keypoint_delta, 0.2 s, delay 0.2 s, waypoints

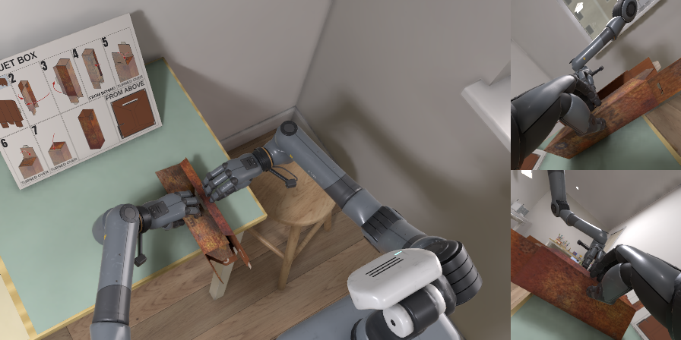R 88 1402 647, -64 65 -40, -55 -76 -35, 18, tips 17 29 124, 25 64 125, 6 65 124, -14 65 121. L 19 1411 588, 42 87 26, -74 49 -46, 25, tips 17 -26 124, 25 -68 125, 6 -67 124, -14 -68 121. Base. Camera 1482, 12 88 46, 99 -13 0

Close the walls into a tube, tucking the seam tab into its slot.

R497502498496495498501502502t500500500i501500500m500500500r500500500 L510499505503498502497503497t500500500i500501500m500501500r500500501 B500500500
